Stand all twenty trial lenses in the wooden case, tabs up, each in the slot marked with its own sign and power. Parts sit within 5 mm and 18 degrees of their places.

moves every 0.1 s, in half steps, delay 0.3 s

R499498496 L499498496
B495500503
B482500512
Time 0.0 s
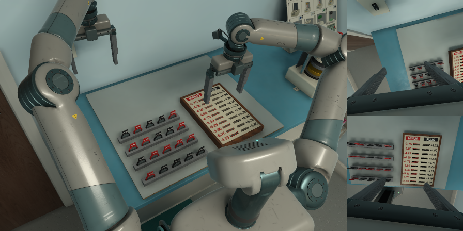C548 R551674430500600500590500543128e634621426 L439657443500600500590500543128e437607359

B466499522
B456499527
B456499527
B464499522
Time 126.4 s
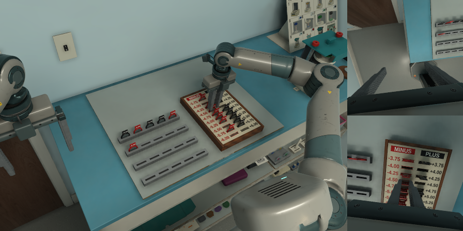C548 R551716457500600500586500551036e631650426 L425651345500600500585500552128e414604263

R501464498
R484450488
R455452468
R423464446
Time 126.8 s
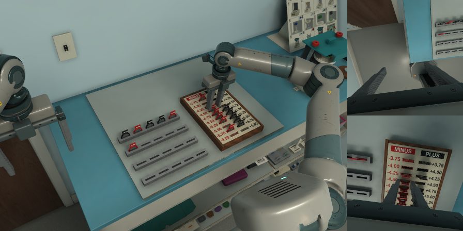C548 R551714457500600500586500551036e631649426 L425651345500600500585500552128e414604263

R398476431
R382486421e403476512
R376492416e390474510
R374496415e385474506
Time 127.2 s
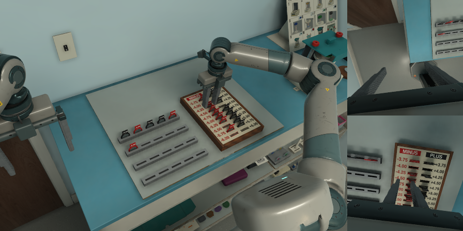C548 R541708450500600500586500551036e623645427 L425651345500600500585500552128e414604263

R374498415
R374502415
R374504415
R374504415
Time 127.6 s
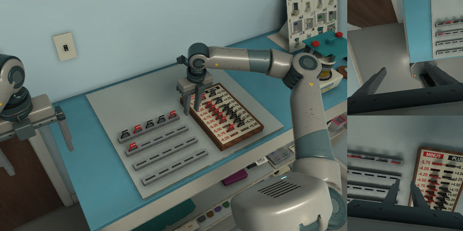C548 R518707436501600500586499551036e605641428 L425651345500600500585500552128e414604263

R374504415e369492481
R374506415e369492473
R374508415e367496467
R381508419e372502463
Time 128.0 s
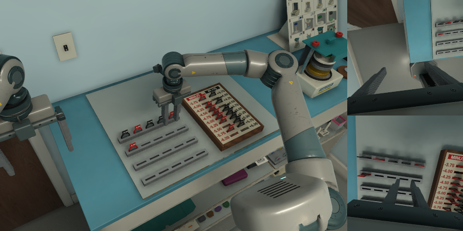C548 R500708424501600500586499551036e585640427 L424651345500600500585500552128e414604263

R391508424e384506462
R410508437e404506464
R429506451
R453504468
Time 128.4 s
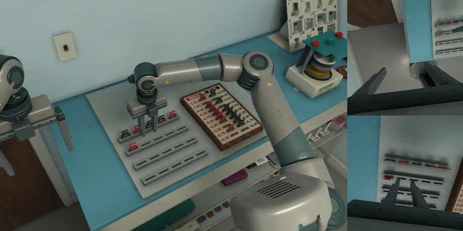C548 R480709412501600500586499551036e565639421 L424651345500600500585500552128e414604263

R476502482
hold
hold
hold
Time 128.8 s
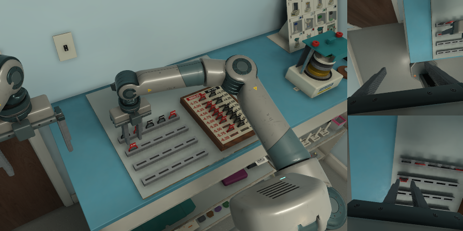C548 R471710405501600500586499551036e555639417 L424651345500600500585500552128e414604263

hold
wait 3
R504498501
hold
hold
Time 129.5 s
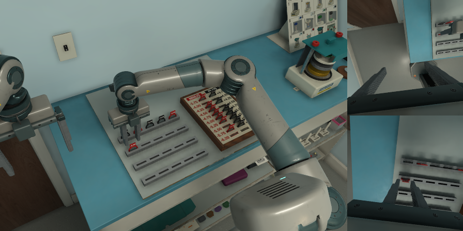C548 R470710405500600500586500551036e555639417 L424651345500600500585500552128e414604263

hold
R506518498
R506536498
R506544498
R504536499
R504522499
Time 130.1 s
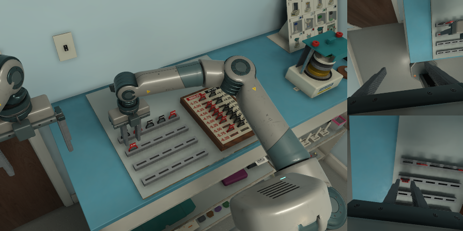C548 R471713405500600500586500551036e555641418 L424651345500600500585500552128e414604263

hold
hold
hold
R502498499500500500464
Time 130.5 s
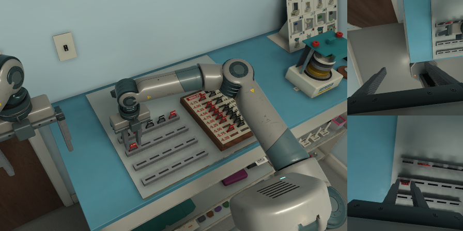C548 R471718405500600500586500551036e555643419 L424651345500600500585500552128e414604263

hold
hold
hold
R504494499
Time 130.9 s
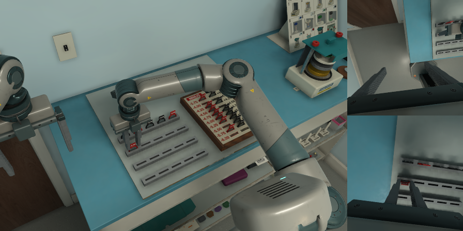C548 R471718405500600500586500551023e555643419 L424651345500600500585500552128e414604263

R504474499
R506452500
R527434506
R553430515
R585438526
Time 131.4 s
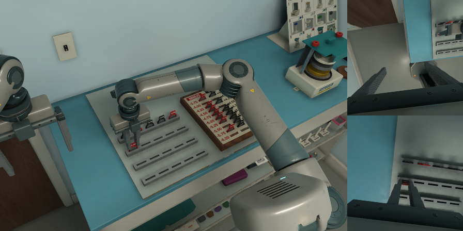C548 R471715405500600500586500551023e555642418 L424651345500600500585500552128e414604263

R610448533e605472529
R627460539e618478531
R634470541e626486529
R636478542e631494525
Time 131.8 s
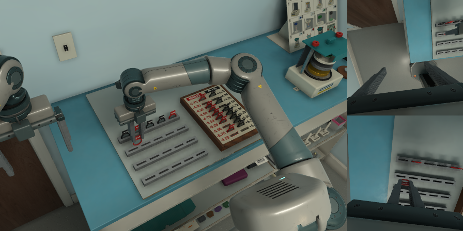C548 R481705408500600501586500551023e566637421 L424651345500600500585500552128e414604263

R636482542
R638486542
R638488542
R638490542e633514504
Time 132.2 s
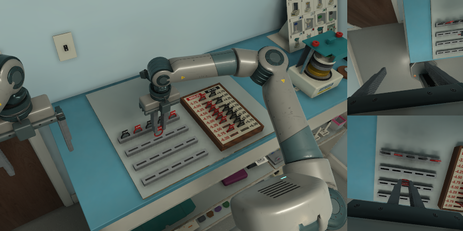C548 R500701414499600500586500551023e588634425 L424651345500600500585500552128e414604263

R638492542e631516498
R636494542e629520492
R636496542e628524487
R638500542e626528481
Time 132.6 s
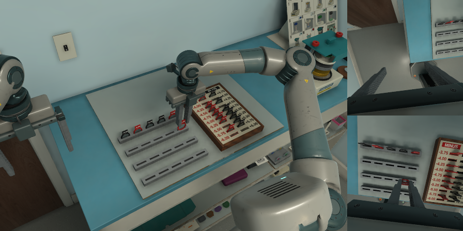C548 R522700421499600500586500551023e610636426 L425651345500600500585500552128e414604263

R636502542e622532476
R627504539e609532473
R610504533e594530474
R587504526
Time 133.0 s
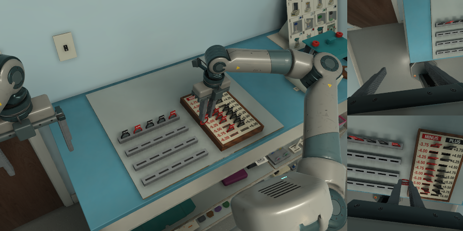C548 R546699429499600500586500551023e631641423 L425651345500600500585500552128e414604263

R567502520
R541502511
hold
hold
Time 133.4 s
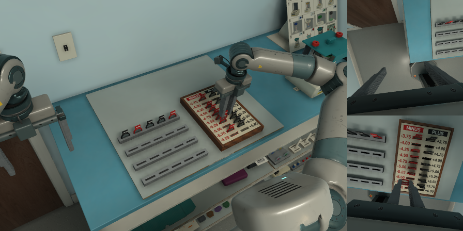C548 R562700434500600500586500551023e645645419 L425651345500600500585500552128e414604263

hold
hold
hold
hold
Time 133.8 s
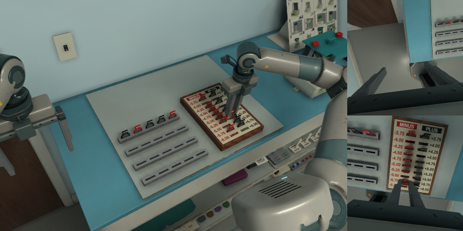C548 R564701435500600500586500551023e647646418 L425651345500600500585500552128e414604263

R499498498
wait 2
R498520499
R498542499
R498554499
R499554498
R499548498
R501542498
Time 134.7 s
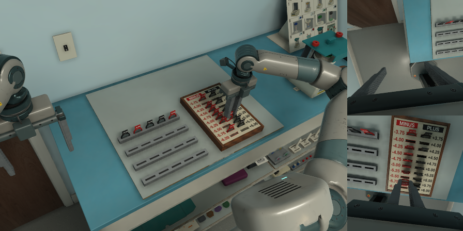C548 R564706435500600500586500551023e646648419 L425651345500600500585500552128e414604263

R501536498
R501528498e501508502
R501520498e500500500
Re498500501
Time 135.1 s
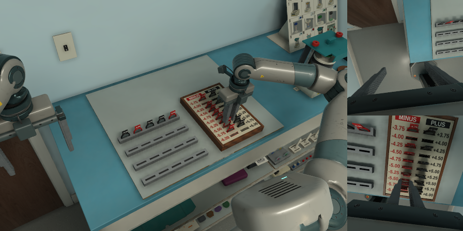C548 R564714435500600500586500551023e647652420 L425651345500600500585500552128e414604263

hold
hold
hold
R501498498500500500513
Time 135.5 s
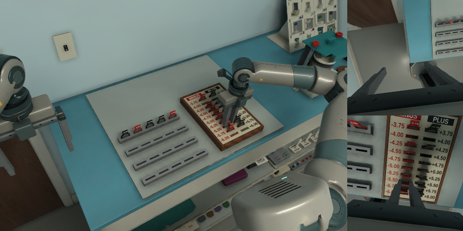C548 R564716435500600500586500551023e647652420 L425651345500600500585500552128e414604263

hold
hold
hold
R499494498
R499474498
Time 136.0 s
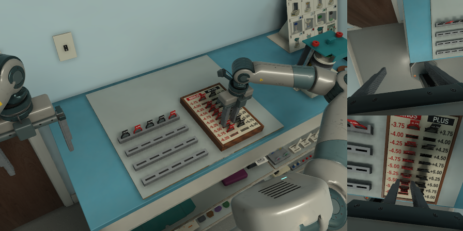C548 R564716435500600500586500551036e647652420 L425651345500600500585500552128e414604263

R494454500
R466448504
R433454512
R398470521e397466533
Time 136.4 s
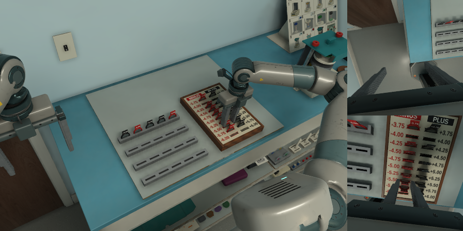C548 R564713435500600500586500551036e647651419 L425651345500600500585500552128e414604263

R374484526
R362494527
R358500528
R356504529
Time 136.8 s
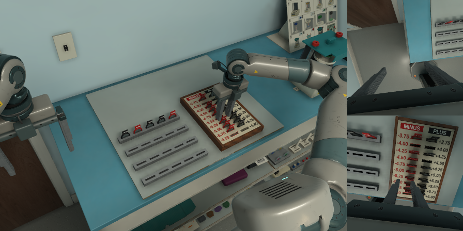C548 R553707438500600500586500551036e633646424 L425651345500600500585500552128e414604263

R356508529e355496517
R366510526e365498509
R382512523
R407512518
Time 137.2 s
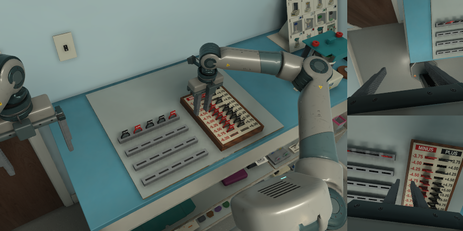C548 R530708443501600499586500551036e611644428 L425651345500600500585500552128e414604263

R433510514
R461506508
hold
hold
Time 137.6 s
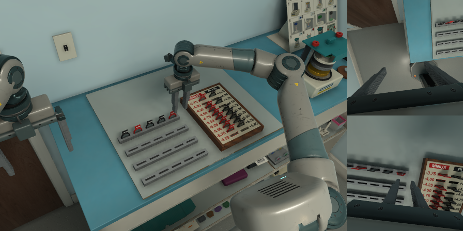C548 R512710446501600499586500551036e593644429 L424651345500600500585500552128e414604263

R500498500
hold
hold
hold
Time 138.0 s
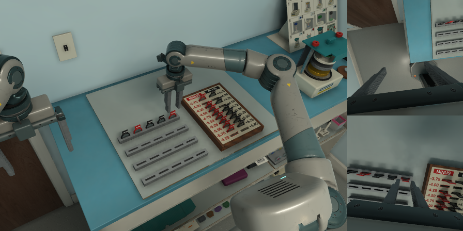C548 R508710447500600500586500551036e591645429 L425651345500600500585500552128e414604263

hold
hold
R504498501
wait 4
R501520498
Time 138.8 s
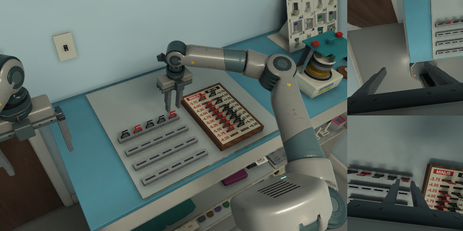C548 R508710448500600500586500551036e591645429 L424651345500600500585500552128e414604263

R503538497
R503546497
R503538497
R502522499
hold
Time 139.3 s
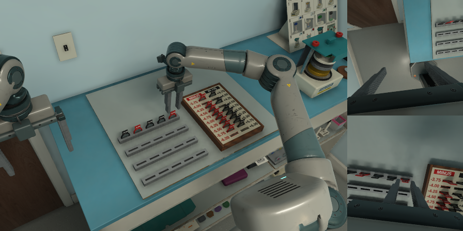C548 R508714447500600500586500551036e592647430 L424651345500600500585500552128e414604263

hold
hold
R501500498500500500464
hold
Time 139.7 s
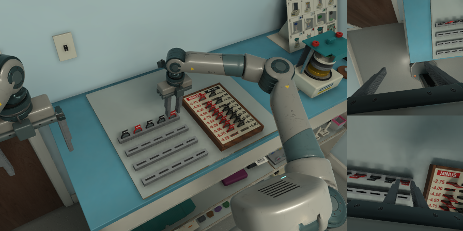C548 R508718448500600500586500551036e592649430 L424651345500600500585500552128e414604263

hold
hold
R502486499
R502464499
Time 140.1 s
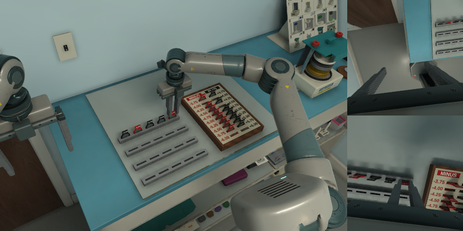C548 R508718447500600500586500551023e592649430 L424651345500600500585500552128e414604263

R515442493
R539428484
R571430472e569462492
R602440463
R622454455
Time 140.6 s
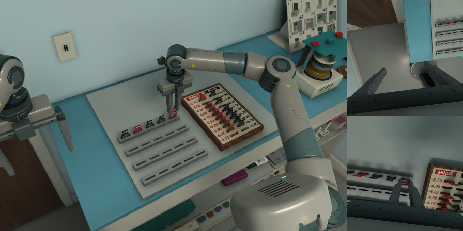C548 R510711447500600500586500551023e594645429 L424651345500600500585500552128e414604263

R634464451
R639474450
R641480447e635504476
R641484447e633508470
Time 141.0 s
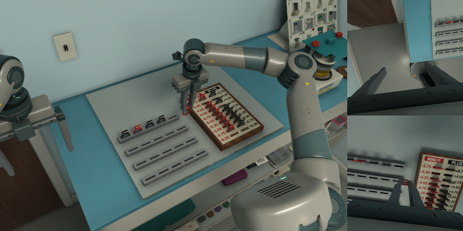C548 R527703440500600501586500551023e611641428 L425651345500600500585500552128e414604263

R641488447e633514464
R635494449e624520460
R623500452e613524460
R602504459
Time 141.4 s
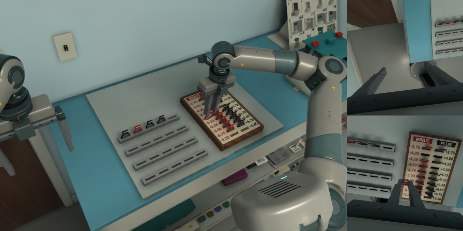C548 R552700431499600501586500551023e633642423 L425651345500600500585500552128e414604263

R580506467
R554504477
R531502486
hold
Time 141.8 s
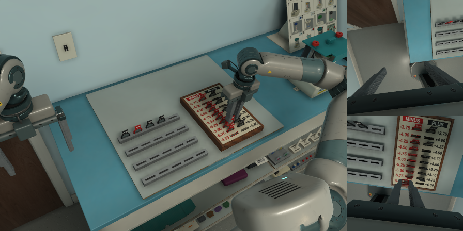C548 R566700426500600501586500551023e650646417 L425651345500600500585500552128e414604263

hold
hold
hold
hold
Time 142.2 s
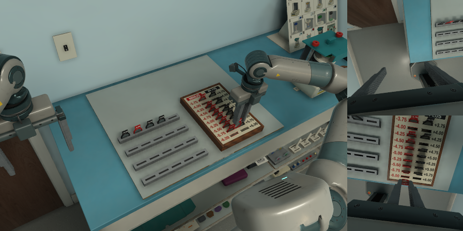C548 R570701424500600500586500551023e653647415 L425651345500600500585500552128e414604263

hold
hold
R499498498
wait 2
R499520498
R499542498
R501554498
R502552499
R501546498
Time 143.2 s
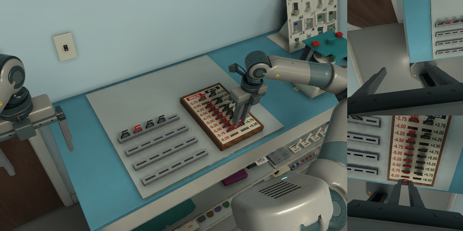C548 R570703424500600500586500551023e653648415 L425651345500600500585500552128e414604263

R501542498
R499536498
R499530498
Re501504502
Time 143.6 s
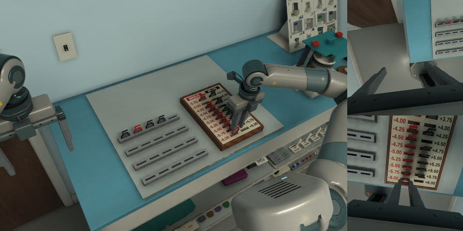C548 R570712424500600500586500551023e654652416 L425651345500600500585500552128e414604263

R501508498
hold
hold
hold
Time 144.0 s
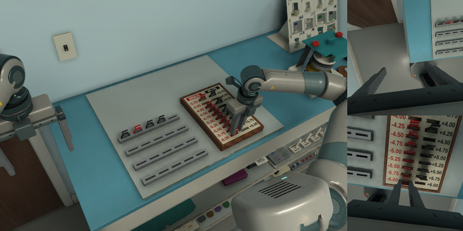C548 R570716424500600500586500551023e654653416 L425651345500600500585500552128e414604263

R499498498500500500513
hold
hold
hold
R501494498
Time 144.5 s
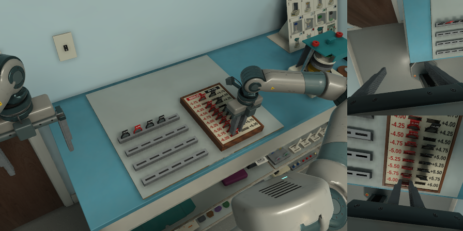C548 R570716424500600500586500551036e654653416 L425651345500600500585500552128e414604263

R501476498
R496456499
R468450505
R436456511e435462526
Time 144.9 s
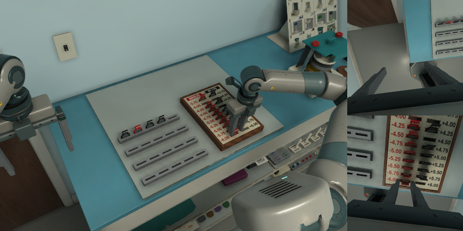C548 R570715424500600500586500551036e654653416 L425651345500600500585500552128e414604263

R403470519
R382482523
R372490524
R368496525
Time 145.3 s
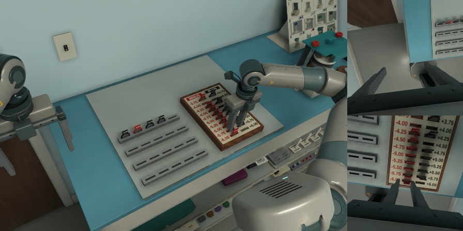C548 R564708426500600500586500551036e646648419 L425651345500600500585500552128e414604263

R366500526e368482532
R366502526e368484525
R366504526e366490520
R366506528e366496513
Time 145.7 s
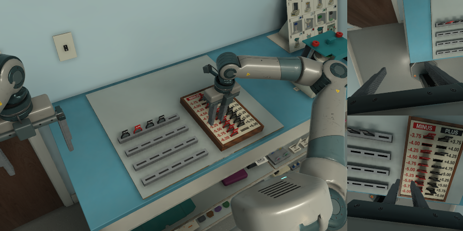C548 R544707430501600499586500551036e626644426 L425651345500600500585500552128e414604263

R366508528e364502508
R368508527e367506503
R378510524e376510498
R392510522e389512494
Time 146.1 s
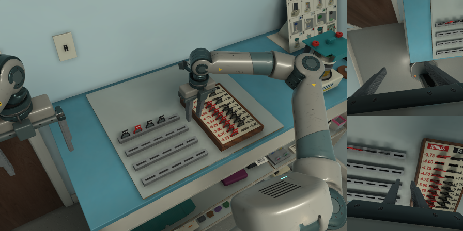C548 R522708435501600499586500551036e604642428 L425651345500600500585500552128e414604263

R413508518e410512492
R437506513e435512492
R462504507e458506494
hold
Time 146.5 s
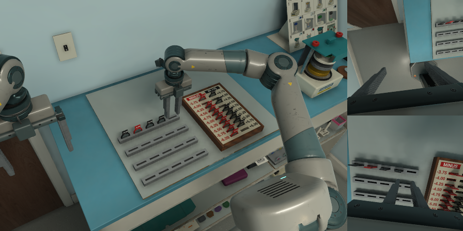C548 R501710439501600499586500551036e585643428 L424651345500600500585500552128e414604263

hold
hold
hold
hold
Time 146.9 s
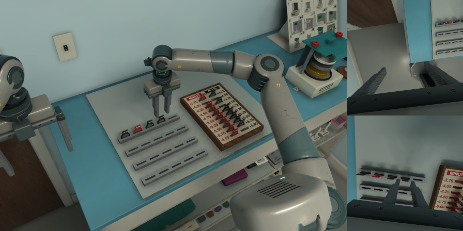C548 R496710440501600500586500551036e580644427 L424651345500600500585500552128e414604263

hold
R504498501
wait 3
R502498499
hold
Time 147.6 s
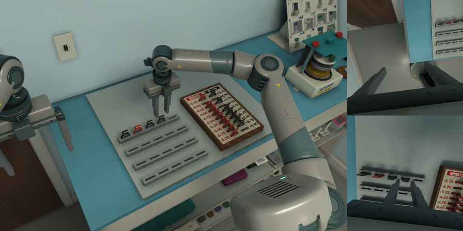C548 R496710441500600500586500551036e581644427 L424651345500600500585500552128e414604263

hold
R502518499
R504534499
R504542499
R504536499
R502524499
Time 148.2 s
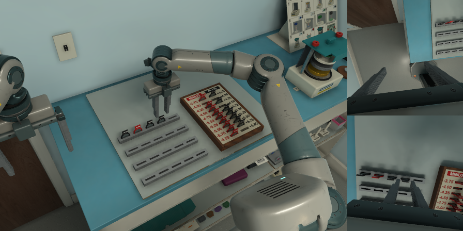C548 R496713441500600500586500551036e581645427 L424651345500600500585500552128e414604263

hold
hold
hold
R504498499501500502464
